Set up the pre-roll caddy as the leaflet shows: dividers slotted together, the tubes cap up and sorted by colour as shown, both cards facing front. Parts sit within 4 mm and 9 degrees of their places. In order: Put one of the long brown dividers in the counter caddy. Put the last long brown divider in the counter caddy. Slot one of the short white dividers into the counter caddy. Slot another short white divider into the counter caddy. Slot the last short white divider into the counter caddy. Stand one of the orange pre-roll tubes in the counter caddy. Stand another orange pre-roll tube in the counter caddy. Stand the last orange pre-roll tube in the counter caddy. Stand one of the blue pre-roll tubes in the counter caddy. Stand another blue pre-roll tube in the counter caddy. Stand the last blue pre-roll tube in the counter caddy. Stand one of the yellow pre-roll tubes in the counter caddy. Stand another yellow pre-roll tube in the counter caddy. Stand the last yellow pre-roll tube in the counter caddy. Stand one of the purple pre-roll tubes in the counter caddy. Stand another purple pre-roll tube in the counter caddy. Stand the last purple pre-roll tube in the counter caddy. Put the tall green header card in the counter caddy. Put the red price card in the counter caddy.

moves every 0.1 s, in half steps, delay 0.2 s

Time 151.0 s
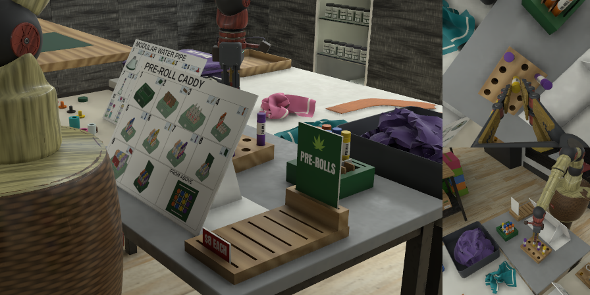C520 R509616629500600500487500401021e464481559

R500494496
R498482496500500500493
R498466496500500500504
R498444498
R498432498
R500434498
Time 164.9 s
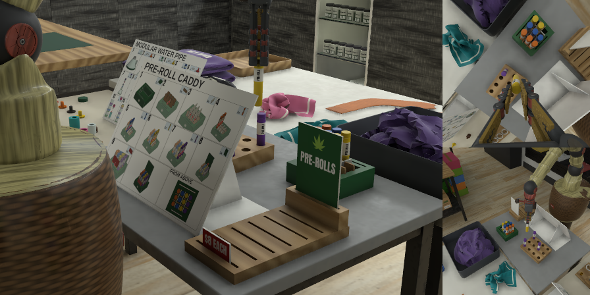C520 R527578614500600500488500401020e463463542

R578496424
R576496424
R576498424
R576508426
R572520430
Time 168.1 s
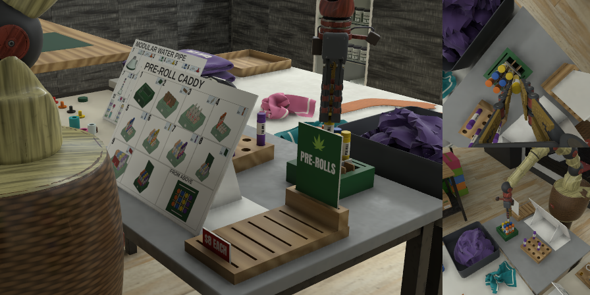C520 R562602581499600499488499401020e488476533

R496532496502500498500
R496526498
R498518498
R498516498
R498514496
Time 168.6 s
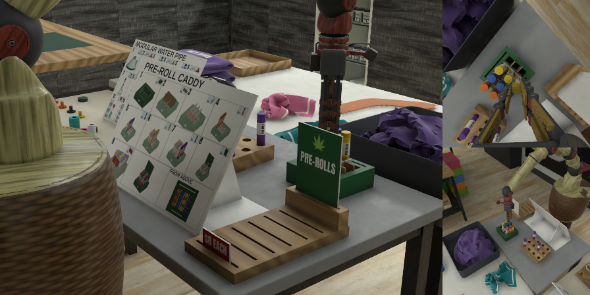C520 R562611581500600499488499401020e490480534

R498514496
hold
hold
hold
R498498498500500500514
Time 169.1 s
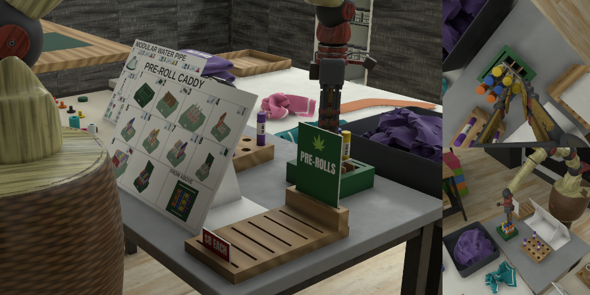C520 R562615581500600499488499401020e491482535

R498498498500500500507
hold
hold
hold
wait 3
R500494496
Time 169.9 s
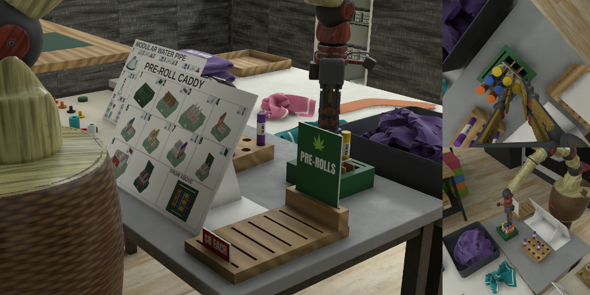C520 R562616581500600499488499401021e491483535

hold
hold
hold
R498482498
R498466500500502500507
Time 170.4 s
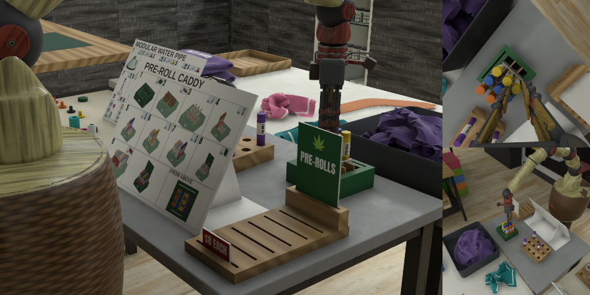C520 R562615581500600499488499401027e491482535

R492448510500504500500
R479444526500506500500
R461452551500508500500
R444466575500510500500
R436482585500510500500
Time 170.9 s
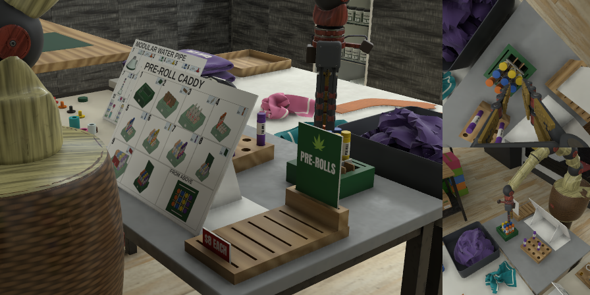C520 R559605585500600500485500401027e488478535

R436488589500510500500
R436492587502510500500
R436492587502510500500
R434498585502510502500
R436504585502510502500
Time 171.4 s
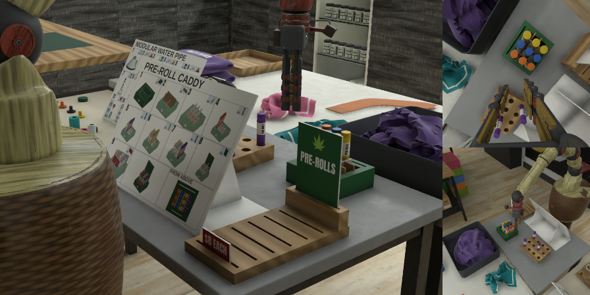C520 R543602609501600499475500403034e479477545

R444518575502510500500
R453530561502510500500
R471536535502508500500
R490530512
R498518498
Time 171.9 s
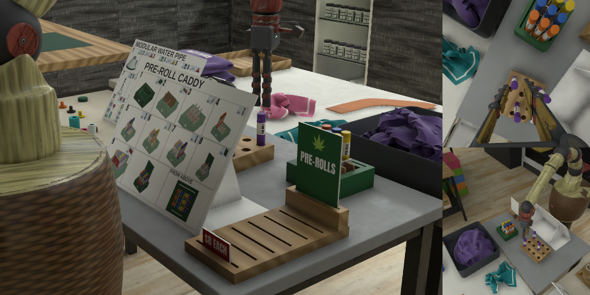C520 R528607629500600499467499406034e472482557

R498506494
R498500496
hold
hold
hold
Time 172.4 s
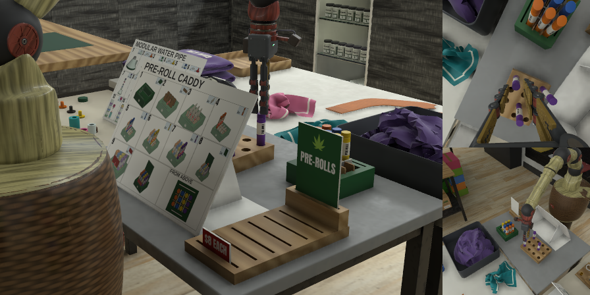C520 R528611629500600500466500406034e473485559

R498504496
R498512498
R496516498
R498514498500502500481
R498508496
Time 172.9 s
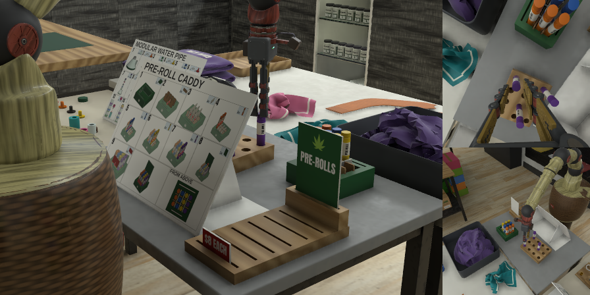C520 R527614629500600500466500406034e473486559

R500502496
R498498496
hold
R498496498
hold
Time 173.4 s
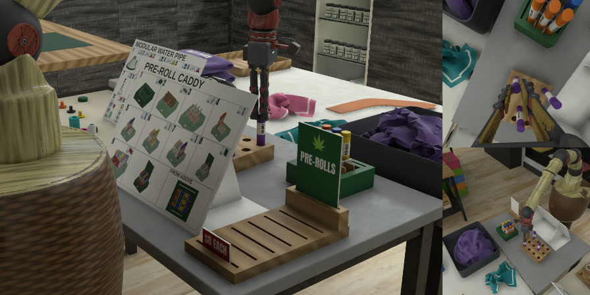C520 R527616629500600500465500406021e473487560

hold
R500494496500500500493
R500482496500500500504
R498466498
R498444498
R498430496
R498432496
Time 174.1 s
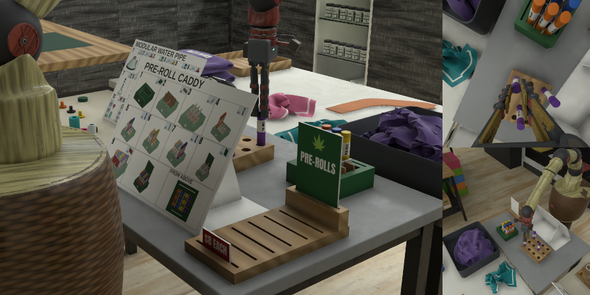C520 R528613629500600500465500406020e473486559

R498446496
R500468498
R500480500
R500490498
hold
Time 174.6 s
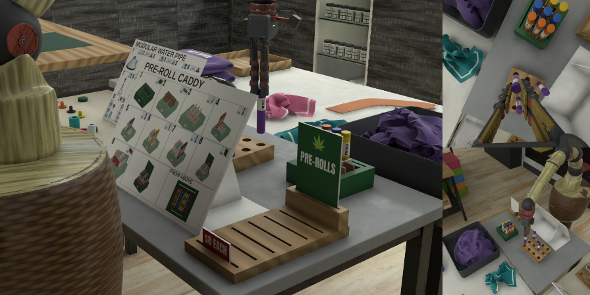C520 R527599629500600500465500406020e470479556

hold
hold
R500482494
R506466490
R525448475
